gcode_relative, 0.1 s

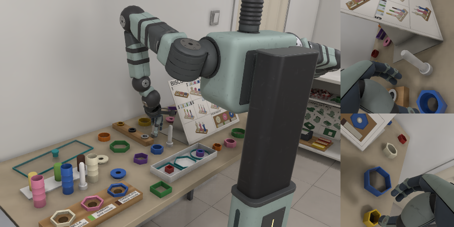R 377 -582 67, 1 0 -100, 100 2 1, 37, tips 13 15 105, 20 64 105, 5 64 105, -9 34 56. L 394 95 92, -2 0 -100, -76 65 1, 55, tips 13 -5 105, 20 -73 105, 5 -73 105, -8 -34 55. Base. Camera -671 754 681, 77 -52 -38, -54 -84 5

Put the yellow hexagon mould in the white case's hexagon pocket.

T1 G91 G1 X-0.3 Y0.0 Z-0.5 A0.0 B0.0 C0.0 S36.9
